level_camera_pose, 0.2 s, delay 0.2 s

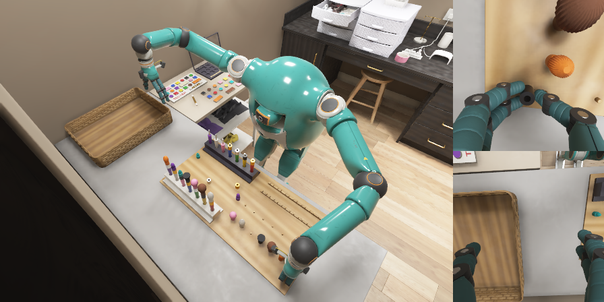R -348 690 942, 0 100 0, 74 0 -67, 126, tips 0 -75 146, 12 74 147, -12 74 147. L 197 928 225, 0 100 1, 61 0 79, 11, tips 0 15 146, 12 -13 147, -12 -13 147. Base. Camera 955, -2 76 64, 100 2 0
R413672485500600500574500433126t500500500i500500500m500500500 L549732306500600501561500579011t500500500i500500500m500500500 B500500500

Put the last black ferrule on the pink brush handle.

L549724307500600501561500579000t500492496i500506497m500505497
